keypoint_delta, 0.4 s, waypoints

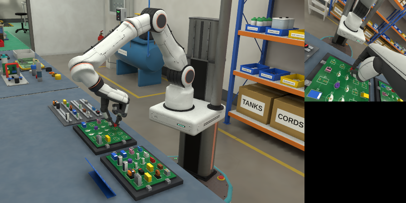R -145 547 1220, 2 100 2, 89 -3 46, 0, tips 21 49 176, 23 77 178, 9 64 89, -14 60 80, -31 59 73. Base. Camera 605, 1 35 94, 100 -3 0

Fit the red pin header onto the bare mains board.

R499500501501501498501501498t502516495i503482493m500499500r500500500l501499501 B500500500
